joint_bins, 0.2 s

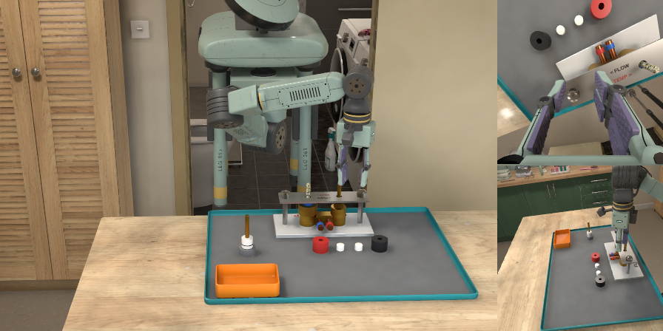R joints 28 118 -73 92 -60 104 98, 654 202 159, 1 0 -100, -43 -90 0, 40. Torso joints 580. Base. Camera 2307 -104 879, -92 2 -38, 3 100 0

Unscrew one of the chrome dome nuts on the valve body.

124 128 131 134 131 126 213 85 127 128 128 128
